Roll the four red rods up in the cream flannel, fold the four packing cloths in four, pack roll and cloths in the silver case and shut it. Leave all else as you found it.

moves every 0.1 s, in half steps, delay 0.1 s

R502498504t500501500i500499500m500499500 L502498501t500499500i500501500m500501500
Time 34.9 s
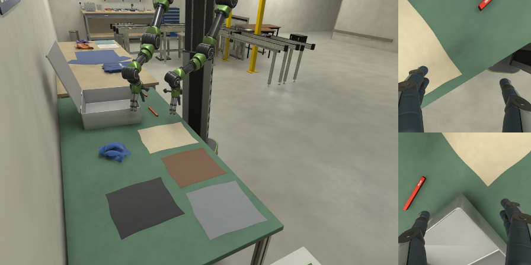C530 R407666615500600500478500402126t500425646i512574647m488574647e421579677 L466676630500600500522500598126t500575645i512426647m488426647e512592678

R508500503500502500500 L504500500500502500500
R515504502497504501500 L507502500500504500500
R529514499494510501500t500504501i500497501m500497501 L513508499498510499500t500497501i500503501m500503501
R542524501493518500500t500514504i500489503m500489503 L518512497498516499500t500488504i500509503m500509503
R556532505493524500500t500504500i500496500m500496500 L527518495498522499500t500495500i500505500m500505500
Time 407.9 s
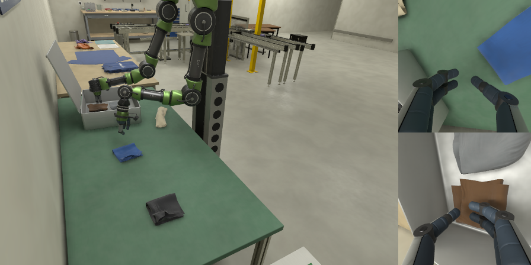C530 R322683665482588543534547418015t500483646i512516647m488516647e417619653 L400678552490594532487531406023t500520646i512481647m488481647e493625565

R501524506
R500532507
R502536508
R501536510
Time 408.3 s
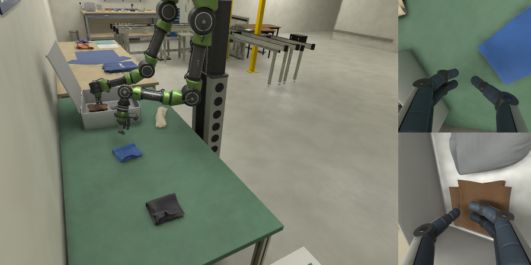C530 R322688667483588544534547418015t500483646i512516647m488516647e415618653 L400678552490594532487531406023t500520646i512481647m488481647e493625565

R500532512
R498524511
R497514512
R491506514
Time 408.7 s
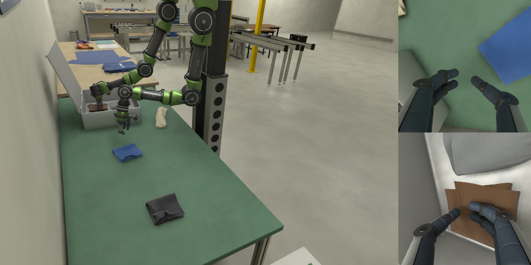C530 R321693668483588544534547418015t500483646i512516647m488516647e413617653 L400678552490594532487531406023t500520646i512481647m488481647e493625565

R488500516
R484498518
R483498520
R482498522
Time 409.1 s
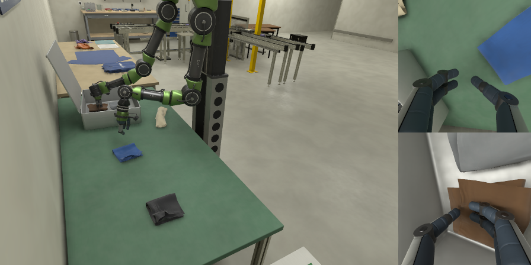C530 R318693671483588543534547418015t500483646i512516647m488516647e410616653 L400678552490594532487531406023t500520646i512481647m488481647e493625565

R482498522
R484496518
R487498513
R492496509
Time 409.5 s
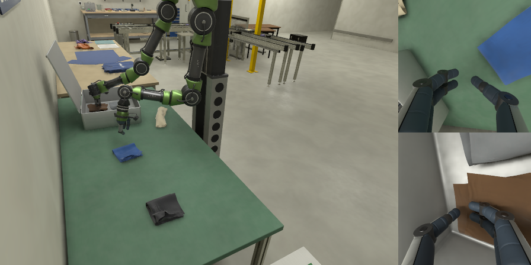C530 R315693674483588543534547418015t500483646i512516647m488516647e407615654 L400678552490594532487531406023t500520646i512481647m488481647e493625565

R494492506
R499486502
R502476501497500501500
R504470500496500500500
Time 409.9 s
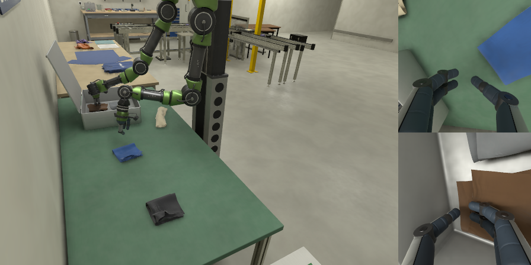C530 R314692675483589543534546418015t500483646i512516647m488516647e407615654 L400678552490594532487531406023t500520646i512481647m488481647e493625565

R502462501496500500500
R503462499494500498500
R507460493494500498500
R512460484494498498500t500499500i500501500m500501500
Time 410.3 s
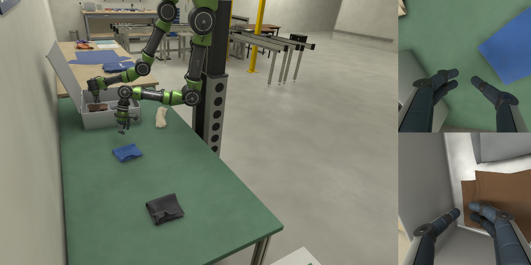C530 R314686675483590540534543417015t500483646i512516647m488516647e410617655 L400678552490594532487531406023t500520646i512481647m488481647e493625565

R520458468492496497500
R530456453489492498500t500498500i500502500m500502500
R538452436487490499500
R547452426485488498500t500498500i500502500m500502500
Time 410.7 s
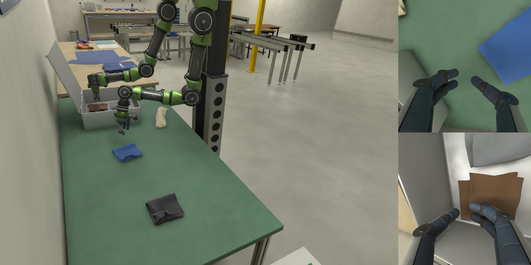C530 R318679668483592534538538416018t500482646i512517647m488517647e417619655 L400678552490594532487531406023t500520646i512481647m488481647e493625565

R552450414485486498500
R557450406483486497500t500498500i500502500m500502500
R558450400483484497500
R560450398483484497500t500497500i500502500m500502500
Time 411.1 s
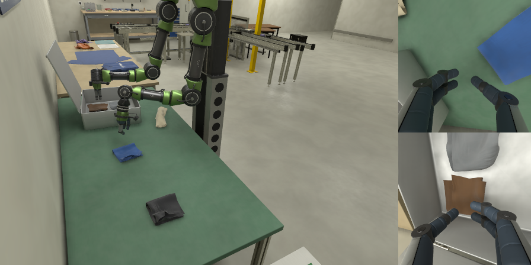C530 R327671653482595524545530416022t500480646i512519647m488519647e426622655 L400678552490594532487531406023t500520646i512481647m488481647e493625565

R560454398483482497500t500498500i500502500m500502500
R560456398483484497500t500498500i500502500m500502500
R556460403483484497500i500502500m500502500
R551462412484486495500t500498500i500502500m500502500
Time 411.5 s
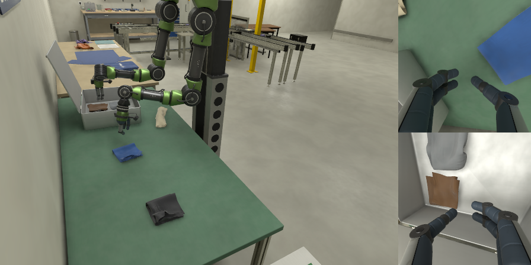C530 R337664635481597514553522418027t500477646i512521647m488521647e432624654 L400678552490594532487531406023t500520646i512481647m488481647e493625565

R545468422486486496500
R537474434489488495500
R529480450492492497500
R521486466494494498500
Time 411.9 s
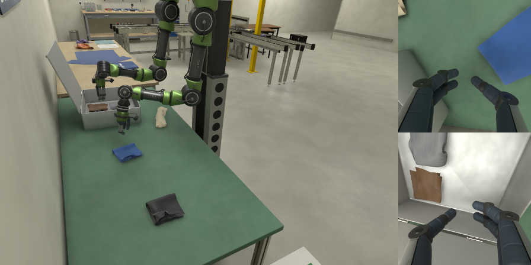C530 R343659623483598506560515421029t500476646i512523647m488523647e434624653 L400678552490594532487531406023t500520646i512481647m488481647e493625565

R513492480
R507496493
hold
hold
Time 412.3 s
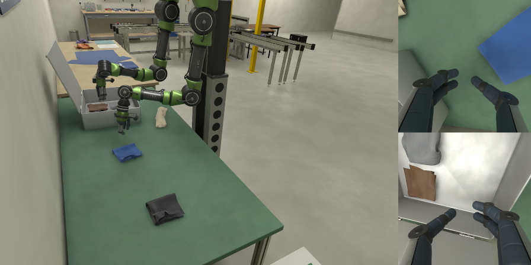C530 R345658621483598504561514422029t500476646i512523647m488523647e434624653 L400678552490594532487531406023t500520646i512481647m488481647e493625565

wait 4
R499500502
hold
hold
R502498501
hold
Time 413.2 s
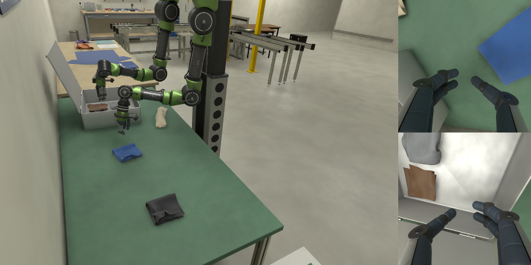C530 R344658621483598504561514422029t500476646i512523647m488523647e434624653 L400678552490594532487531406023t500520646i512481647m488481647e493625565

hold
R500500507502502501500
R496504514t500501500i500499500m500499500
R490510527506506502500
R484516540508508503500
R478522554512510503500t500501500i500499500m500499500
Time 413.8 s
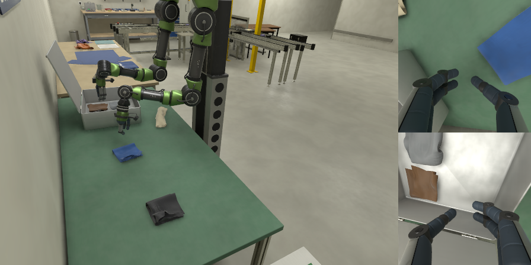C530 R343659624483598507559516421028t500477646i512522647m488522647e434624653 L400678552490594532487531406023t500520646i512481647m488481647e493625565

R471526565514512504500t500502500
R466532576516514505500t500505498i500496499m500496499
R463534581516516505500t500503500i500497500m500497500
R462538587516516505500t500506498i500495499m500495499
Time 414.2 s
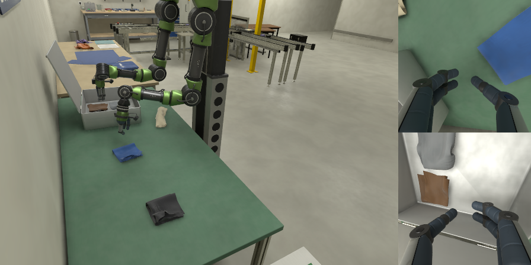C530 R338664635482597515553523418023t500480645i512520646m488520646e432624654 L400678552490594532487531406023t500520646i512481647m488481647e493625565

R461542589518518505500t500501500i500498500m500498500
R461544589518516505500t500505499i500496499m500496499
R460544586518516505500t500500501i500499500m500499500
R460544581518516505500t500503499i500497499m500497499
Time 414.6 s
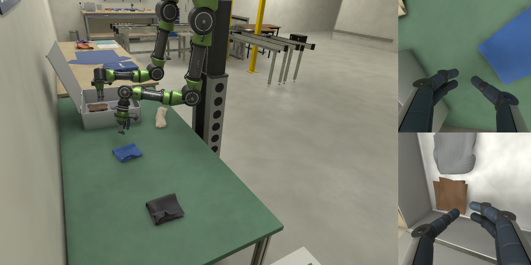C530 R331671650481595527544532416016t500483644i512517646m488517646e428623655 L400678552490594532487531406023t500520646i512481647m488481647e493625565

R464546576518514505500t500498501i500501501m500501501
R468544570517512503500t500503499i500498500m500498500
R474542559513510501500t500507498i500495499m500495499
R480538547511508502500t500499501i500500501m500500501
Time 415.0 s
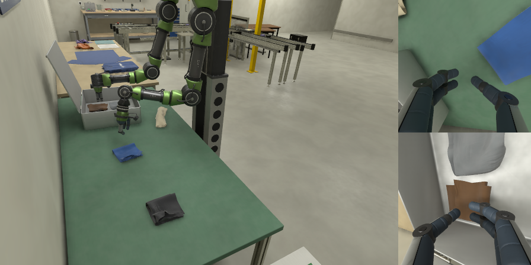C530 R324679662482591537537541417014t500484644i512516646m488516646e421621654 L400678552490594532487531406023t500520646i512481647m488481647e493625565

R487536532508506503500i500502501m500502501
R493534519506502502500i500503501m500503501
R498532511
R500532504503500502500
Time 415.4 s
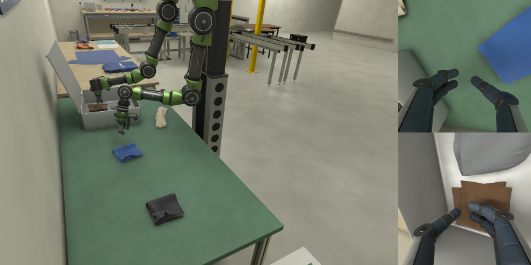C530 R322686668483589542534545418015t500483645i512516647m488516647e417619654 L400678552490594532487531406023t500520646i512481647m488481647e493625565

R503534502
R502532501
R502528501
R501522503
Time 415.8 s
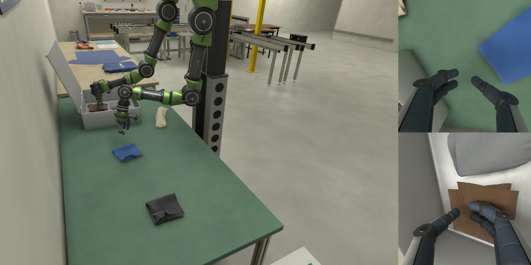C530 R322691668482588543534547418016t500483646i512516647m488516647e414618653 L400678552490594532487531406023t500520646i512481647m488481647e493625565

R501516503
R498508506
R494502510
R489500514
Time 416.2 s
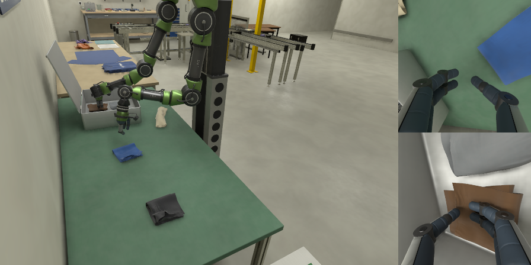C530 R321694669482588543534547418016t500483646i512516647m488516647e413617653 L400678552490594532487531406023t500520646i512481647m488481647e493625565

R488498516
R489498514
R491498511
R495498508
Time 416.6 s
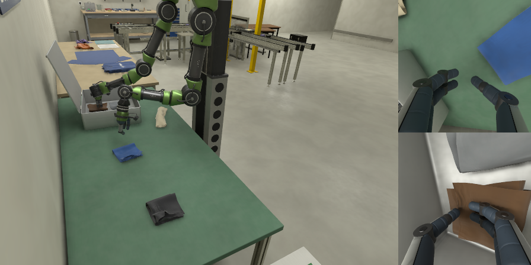C530 R319694671482589543534546418016t500483646i512516647m488516647e410616653 L400678552490594532487531406023t500520646i512481647m488481647e493625565

hold
hold
hold
hold
R499498502
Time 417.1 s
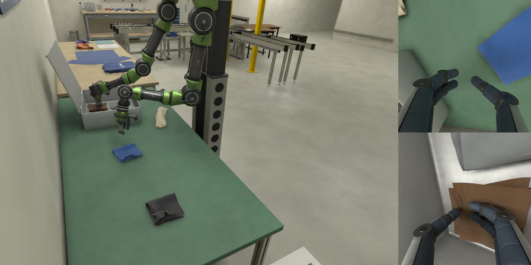C530 R318694672482589543534546418016t500483646i512516647m488516647e410616654 L400678552490594532487531406023t500520646i512481647m488481647e493625565

R497498505i500501500
R492498509
R490498512
R488500516
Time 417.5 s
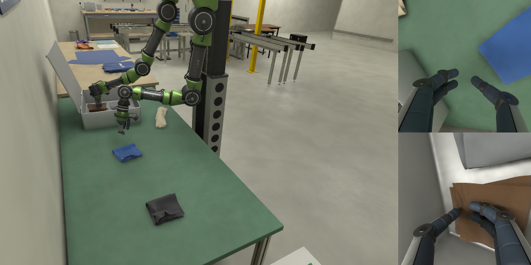C530 R317694673482589543534546418016t500483646i512517647m488516647e409615654 L400678552490594532487531406023t500520646i512481647m488481647e493625565

R489500517
R490498515
R493498512
R496494507
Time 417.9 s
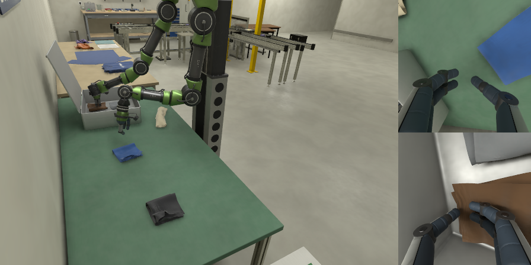C530 R315694676482589543534546418016t500483646i512517647m488516647e406614654 L400678552490594532487531406023t500520646i512481647m488481647e493625565

R498486503
R502476501498500499500
R503466499i500499500
R503462499497500498500
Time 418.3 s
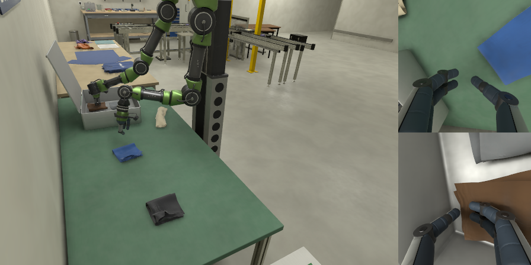C530 R314691676483589542534546418016t500483646i512517647m488516647e408615655 L400678552490594532487531406023t500520646i512481647m488481647e493625565

R504460498496500500500
R507460493494498498500
R510460485494498498500t500499500i500501500m500501500
R519460470492496497500
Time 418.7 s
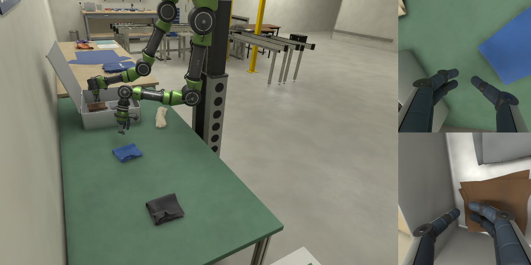C530 R315685675483590540535543417016t500483646i512516646m488516647e412617656 L400678552490594532487531406023t500520646i512481647m488481647e493625565

R526458455489494498500t500498500i500502500m500502500
R536456440488492497500
R542454425485490498500t500498500i500503500m500502500
R550454413485488498500i500502500m500502500
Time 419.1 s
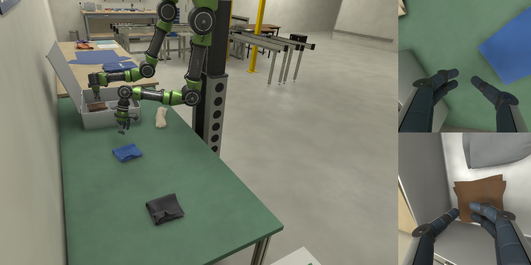C530 R320678666483593533539537415020t500481646i512518647m488518647e419620655 L400678552490594532487531406023t500520646i512481647m488481647e493625565

R553452405485488498500t500497500i500503500m500503500
R557454399483486497500
R560454394483486497500t500497500i500503500m500503500
R560456389482486495500
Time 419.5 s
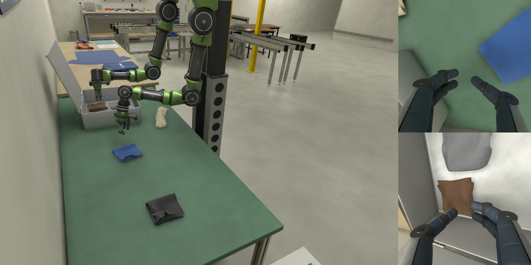C530 R329671649482596523546529416025t500478646i512521647m488521647e427622654 L400678552490594532487531406023t500520646i512481647m488481647e493625565

R560458389482484495500t500497500i500503500m500503500
R558460393484484495500t500498500m500502500
R556464396484486495500t500498500i500502500m500502500
R552466403484486495500
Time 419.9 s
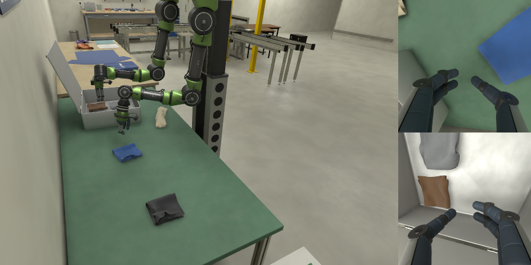C530 R338664631483598512554520418031t500475646i512523647m488523647e431623653 L400678552490594532487531406023t500520646i512481647m488481647e493625565

R549470411486488496500t500498500i500502500m500502500
R542474422489488495500
R536478435490490496500
R526484450492494497500
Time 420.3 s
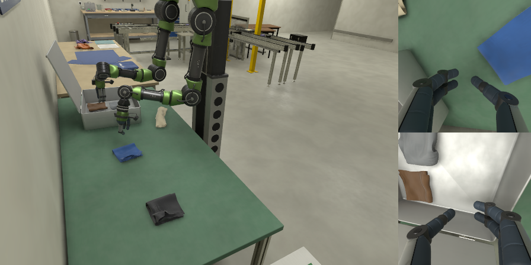C530 R346660617485599505559513421034t500474646i512525647m488525647e433623651 L400678552490594532487531406023t500520646i512481647m488481647e493625565

R519490467494496498500
R512494481
hold
hold
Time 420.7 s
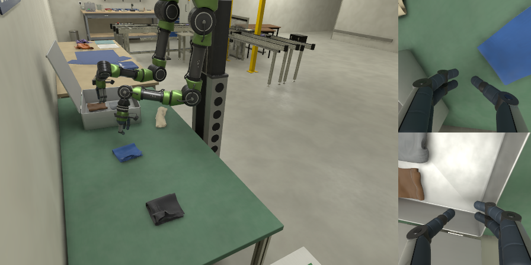C530 R348659612485599502561511421034t500473646i512525647m488525647e433623650 L400678552490594532487531406023t500520646i512481647m488481647e493625565

hold
hold
B500503500
B500514500
B500529500
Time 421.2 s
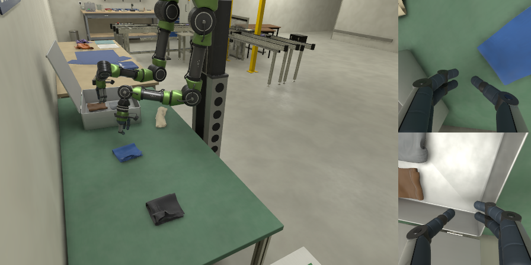C530 R348659611486599501561510421034t500473646i512525647m488525647e434623648 L401678551490594532487530406023t500520646i512481647m488481647e494625563

B500542499
B500551500
B500556500
B500556500
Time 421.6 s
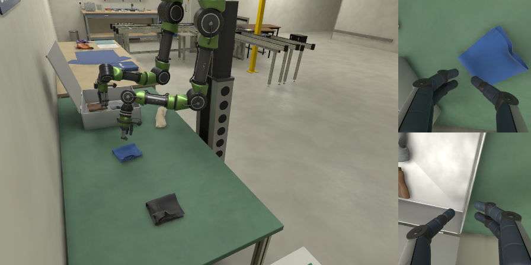C530 R359658591485599502561511421034t500473646i512525647m488525647e444623630 L411678531490594532487531406023t500520646i512481647m488481647e504625545

R498500506 B500550499
B500539500
B500526500
B500511500
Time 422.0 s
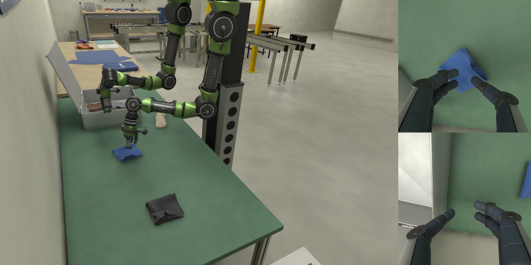C530 R368658575485599502561511421034t500473646i512525647m488525647e453623614 L420678515490594533487531406023t500520646i512481647m488481647e513625529

hold
hold
hold
hold
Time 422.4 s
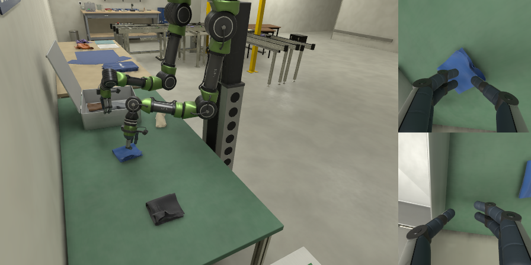C530 R367659577485599501561510421034t500473646i512525647m488525647e453623614 L419678517490594532486531406023t500520646i512481647m488481647e513625529

hold
hold
hold
hold
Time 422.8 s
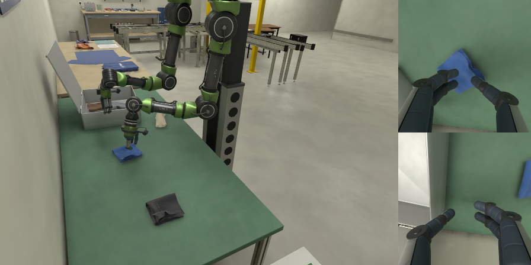C530 R368658576485599502561511421034t500473646i512525647m488525647e453623614 L420678516490594532487531406023t500520646i512481647m488481647e513625529

hold
R503500499 L504498498
R508502495 L509500489497500501500
R512504489499500497500 L517500477496498500500
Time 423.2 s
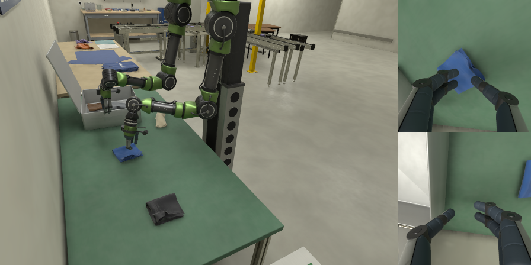C530 R368659576485599502561510421034t500473646i512525647m488525647e453623614 L420678515490594532487531406023t500520646i512481647m488481647e513625529

R518506483 L523500467494494498500t500501500i500499500m500499500
R522510476498498496500 L529502457494490498500
R527514472498498496500t500499500i500501500m500501500 L536502447492486497500t500502500i500498500m500498500
R530516467498498496500 L542502437490484496500t500501500
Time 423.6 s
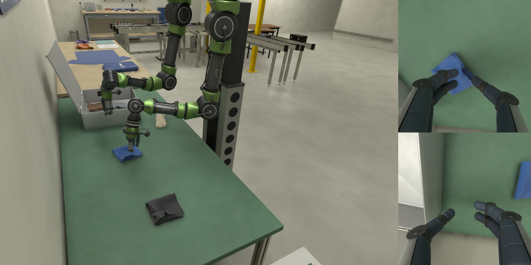C530 R371660572487599501561509422035t500473646i512525647m488525647e453623613 L424678509489595528491527404024t500521646i512480647m488480647e516626529

R535518463499500494500 L548502428489482495500t500502500i500498500m500498500
R538520458499500494500 L555504421489480495500
R540524455497500493500 L556504415489478495500t500502500i500498500m500498500
R544526452497498493500 L559506410487476494500
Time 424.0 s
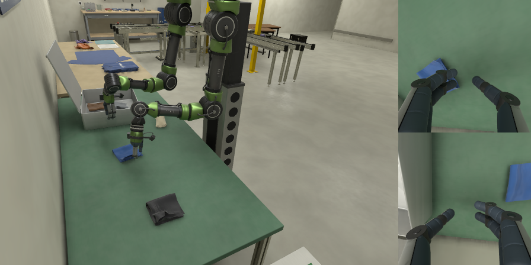C530 R377664566490600500562506422036t500473646i512526647m488526647e454623612 L432679496489597521503522402028t500523646i512478647m488478647e520626530

R545528451497498493500 L561506406485476493500t500502500i500498500m500498500
R545528451497498493500 L562506405485476493500
R545530451498498492500t500499500i500501500m500501500 L564508403486474491500t500502500i500498500m500498500
R546532449496500491500 L564508403486474491500
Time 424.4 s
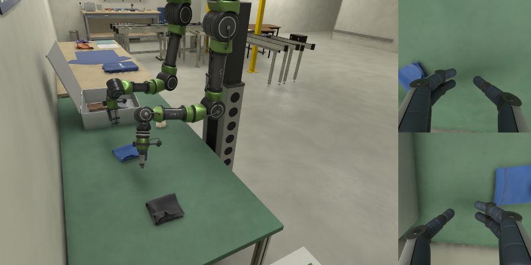C530 R384669557494600499563503422036t500472646i512526647m488526647e455623610 L443680480490599513517514403032t500525646i512476647m488476647e521626530

R546532449496500491500 L564508403486476491500t500502500i500498500m500498500
R545534451 L561508406486476491500
R544534452497498493500i500501500m500501500 L559510410488478490500t500502500i500498500m500498500
R539534456497498493500 L556510415489478491500
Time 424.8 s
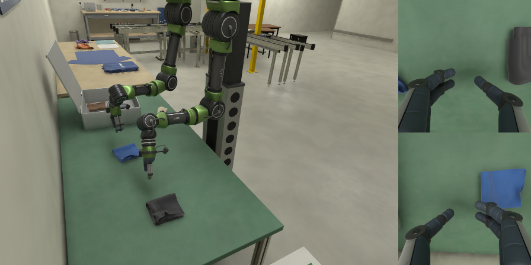C530 R392675549498600498563499422038t500472646i512527647m488527647e455622606 L453682463494600505531507405036t500527646i512474647m488474647e520626529

R537534460497500493500 L553510420489480491500m500498500
R535534463497500493500 L549510427491482492500t500501500
R533534466 L543510435491484492500i500499500
R528534470498500496500 L537510445493486493500
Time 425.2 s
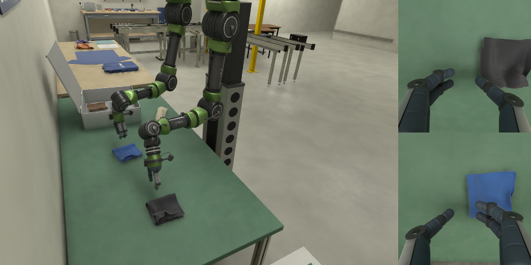C530 R398681542502600496563496423038t500472646i512528647m488528647e454621603 L461684450499600500542500409038t500528646i512473647m488473647e518626526

R522532476498500496500t500499500 L530512455494488494500
R517532485 L521512466496490495500
R511528490 L514512478
R508520495 L509508489
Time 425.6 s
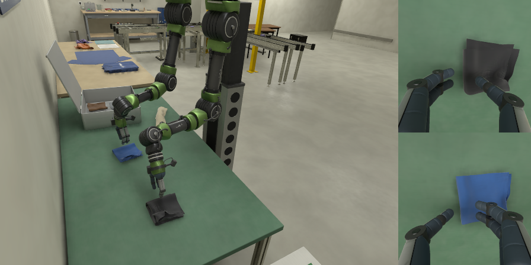C530 R401686538504600496563494423039t500471646i512528647m488528647e454621601 L465686444502600498547497412039t500529646i512473647m488472647e516625523

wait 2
R501500503
hold
L501500503
hold
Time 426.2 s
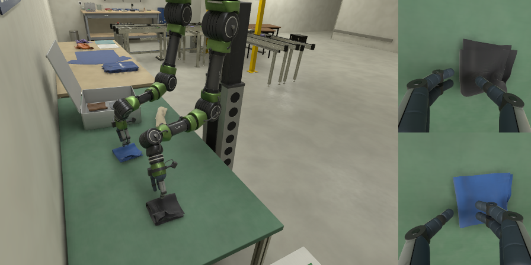C530 R401688538504600495563494423039t500471646i512528647m488528647e454620601 L466687443502600497547497412039t500529646i512473647m488472647e516625523

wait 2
L500500504
hold
L501498503
hold
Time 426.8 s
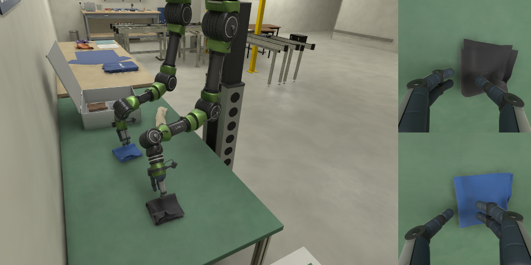C530 R401688538504600495563494423039t500471646i512528647m488528647e454620601 L466687443502600497547497412039t500529646i512473647m488472647e516625523

hold
R502502501 L502502501
R502508501 L502508501
R502516501 L502518501
R502524501 L503526499500498500500
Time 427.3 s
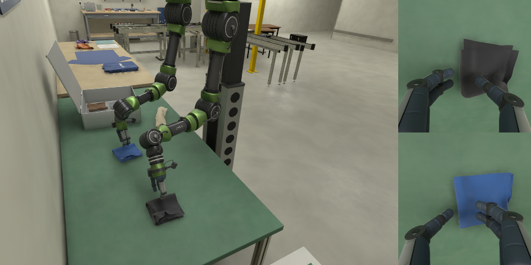C530 R401689538504600495563494423039t500471646i512528647m488528647e454620601 L466688443502600497547497412039t500529646i512473647m488472647e515625523

R503532499 L503532499
R501534498 L504536498
R503534499 L502536497497498501500
R502532501 L504534498
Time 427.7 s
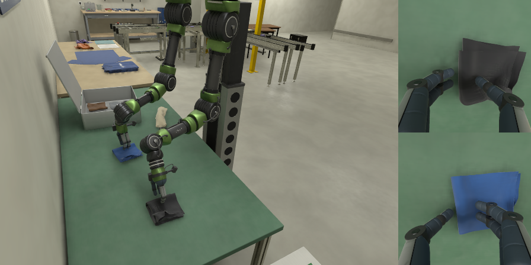C530 R401695537504600496563494423039t500471646i512528647m488528647e453620599 L466694442502600497548497412039t500529646i512473647m488472647e515625522

R502526501 L503528499
R502518501t500502500i500499500m500499500 L502520501500498500500t500499500i500502500m500501500
R503510499t500505499i500496499m500496499 L503510499t500498500m500502500
R504508498t500510497i500493498m500492498 Lt500497500i500503500m500504500
